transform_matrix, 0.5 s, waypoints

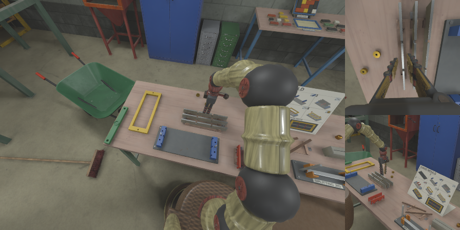R 629 145 93, 1 0 -100, -100 -6 0, 28. Base. Camera 45 214 872, 51 16 -85, 30 -95 0
matrix: 0.062 -0.998 0.005 0.629 -0.998 -0.062 -0.002 0.145 0.002 -0.005 -1.000 0.093; gripper: 0.028
base: 0.000 0.000 0.000

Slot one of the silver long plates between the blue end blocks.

matrix: 0.071 -0.997 0.005 0.629 -0.998 -0.071 -0.003 0.144 0.003 -0.005 -1.000 0.056
